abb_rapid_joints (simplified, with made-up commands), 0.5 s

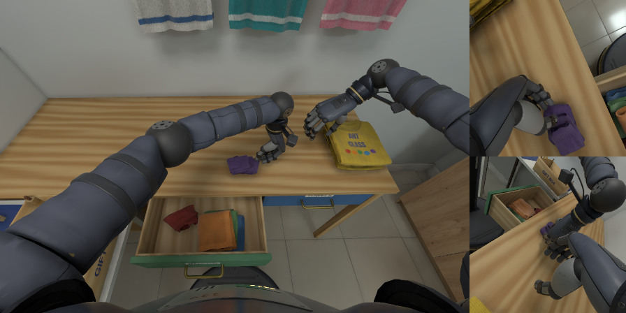R joints 76 48 -82 64 124 -85 -94, 554 -284 928, -2 7 -100, -27 96 7, 50, tips 15 14 124, 21 79 126, 4 80 125, -13 80 122, -28 82 109. L joints 71 -12 -85 48 71 -84 -16, 516 -94 841, -15 58 -80, -19 78 60, 17, tips 15 -31 124, 21 -63 125, 4 -63 125, -12 -63 122, -27 -65 110. Torso joints 702. Base. Head 0 54. Camera 123 0 1404, 58 0 -81, 0 -100 0
T_ROB_R: MoveAbsJ [76.4,48.2,-82.1,64.3,124.0,-85.5,-93.8], v10, fine, tool0;
T_ROB_R: g_MoveTo 50.2;
T_ROB_R: Set_thumb [14.8,14.3,124.1];
T_ROB_R: Set_index [20.9,79.5,125.5];
T_ROB_R: Set_middle [4.0,79.5,125.3];
T_ROB_R: Set_ring [-12.7,80.0,121.6];
T_ROB_R: Set_little [-27.6,81.8,109.0];
T_ROB_L: MoveAbsJ [70.8,-12.3,-85.4,47.6,70.7,-83.8,-16.1], v10, fine, tool0;
T_ROB_L: g_MoveTo 17.0;
T_ROB_L: Set_thumb [15.0,-30.9,124.3];
T_ROB_L: Set_index [21.0,-63.0,124.9];
T_ROB_L: Set_middle [3.9,-62.8,125.4];
T_ROB_L: Set_ring [-12.4,-63.0,121.6];
T_ROB_L: Set_little [-27.2,-64.8,109.6];
Set_torso [702.5];
Set_base [0.0,0.0,0.0];
Set_head [0.1,54.4];

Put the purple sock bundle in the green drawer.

T_ROB_R: g_MoveTo 50.5;
T_ROB_R: Set_thumb [14.9,14.1,124.1];
T_ROB_R: Set_middle [4.0,79.6,125.2];
T_ROB_R: Set_ring [-12.7,79.6,121.6];
T_ROB_R: Set_little [-27.5,81.9,108.8];
T_ROB_L: MoveAbsJ [72.2,-14.7,-84.1,44.9,70.9,-83.7,-16.7], v50, fine, tool0;
T_ROB_L: g_MoveTo 17.4;
T_ROB_L: Set_thumb [15.1,-30.8,124.1];
T_ROB_L: Set_index [21.0,-62.9,124.9];
T_ROB_L: Set_middle [3.9,-62.8,125.5];
T_ROB_L: Set_ring [-12.4,-62.7,121.8];
T_ROB_L: Set_little [-28.0,-64.3,109.5];
